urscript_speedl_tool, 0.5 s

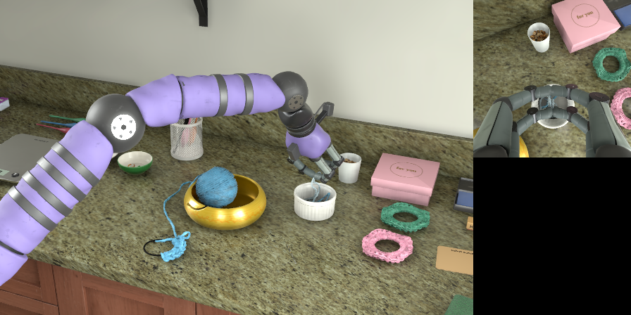R 181 700 1285, 34 87 35, 73 0 -69, 0, tips 18 -6 131, 18 5 131, -18 7 131, -18 -7 130. Camera 790, 0 46 89, 100 0 0

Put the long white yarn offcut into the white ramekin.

speedl(in_tool([-0.028, 0.000, 0.053, 0.00, -0.04, 0.00]), a=5)
rq_move(255)
set_thumb([0.000, 0.000, 0.000])
set_index([0.000, 0.000, 0.000])
set_middle([0.000, 0.000, 0.000])
set_ring([0.000, 0.000, 0.000])
